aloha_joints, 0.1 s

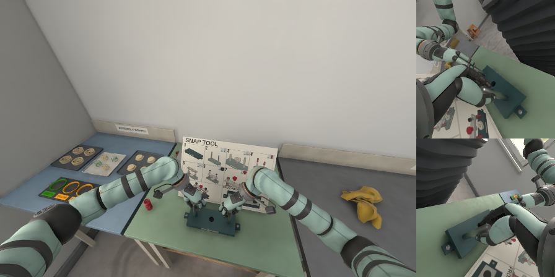R joints 21 40 -26 117 102 -97 -15, 348 -139 902, 0 0 -100, -2 100 0, 17, tips 11 24 104, 18 54 105, 3 52 104. L joints 58 29 -61 88 116 -84 -36, 395 -7 904, 0 1 -100, 48 88 1, 15, tips 13 -26 104, 18 -53 105, 3 -54 104. Torso joints 312. Base. Camera 113 -14 1455, 78 -13 -61, -15 -99 1
[1.012, 0.503, -1.056, 1.527, 2.032, -1.466, -0.633, 0.18, 0.013, -0.026, 0.104, 0.018, -0.053, 0.105, 0.003, -0.054, 0.104, 0.363, 0.706, -0.462, 2.037, 1.775, -1.689, -0.261, 0.20, 0.011, 0.024, 0.104, 0.018, 0.054, 0.105, 0.003, 0.052, 0.104, 0.312, 0.000, 0.000, 0.000]

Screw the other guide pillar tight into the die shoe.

[0.934, 0.598, -1.061, 1.751, 1.641, -1.208, -0.131, 0.20, 0.013, -0.024, 0.104, 0.018, -0.054, 0.105, 0.003, -0.055, 0.104, 0.532, 0.710, -0.574, 1.875, 2.092, -1.903, -0.568, 0.23, 0.011, 0.024, 0.104, 0.018, 0.054, 0.105, 0.003, 0.055, 0.105, 0.311, 0.000, 0.000, 0.000]
